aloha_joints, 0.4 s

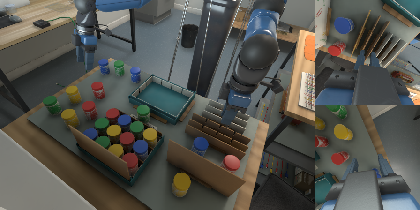R joints 15 4 91 0 -78 0, 512 -332 114, 28 -7 -96, -26 -97 0, 62. L joints 6 6 92 0 -97 -79, 476 254 122, 1 0 -100, -96 -28 -1, 20. Torso joints 831. Base. Camera 899 249 546, -59 -34 -73, -53 85 4
[0.096, 0.107, 1.601, -0.002, -1.696, -1.385, 0.21, 0.265, 0.073, 1.588, 0.005, -1.365, -0.003, 0.66, 0.831, 0.000, 0.000, 0.000]

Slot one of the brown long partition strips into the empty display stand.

[0.088, 0.054, 1.553, -0.003, -1.605, -1.658, 0.21, 0.265, 0.073, 1.587, 0.003, -1.365, -0.003, 0.66, 0.831, 0.000, 0.000, 0.000]
